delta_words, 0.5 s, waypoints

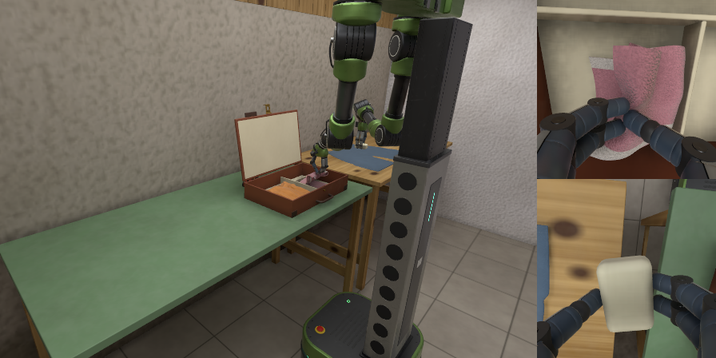R 552 463 1835, 0 100 0, -54 0 -84, 41, tips 0 -29 145, 12 29 147, -12 30 146. L 276 562 1636, -4 100 3, -69 -5 72, 0, tips 0 6 141, 12 -6 144, -12 -7 144. Base. Camera 665, 1 35 94, 100 -2 0

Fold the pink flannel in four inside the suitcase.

R right 0 close 15t500511497i500491498m500492498 L left 5 up 10 away 6 ccw 1t500479487i500518491m500518490 B500500500
